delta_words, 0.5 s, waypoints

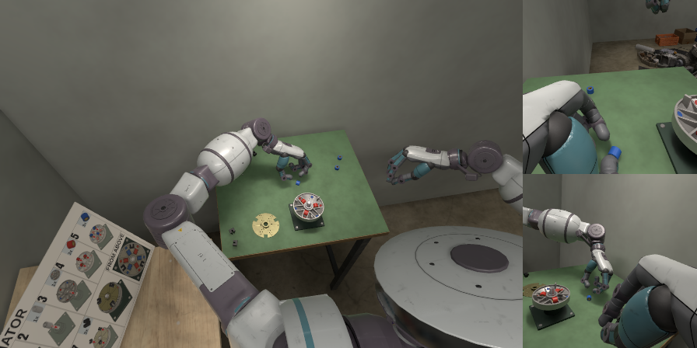R 433 844 584, -48 86 -15, -70 -28 66, 0, tips 20 51 153, 30 65 154, 5 64 154. L 130 995 692, 16 89 -43, -93 0 -36, 12, tips 24 -36 133, 26 -81 136, 9 -54 93. Base. Camera 1029, 0 81 58, 100 0 0

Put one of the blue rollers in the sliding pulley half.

R right 0 tipaway 0t501503500i500497499m501499499 L left 5 up 2 near 1 tipaway 8 cw 31 tipleft 2 open 1t500500500i500500500m500500500 B500500500
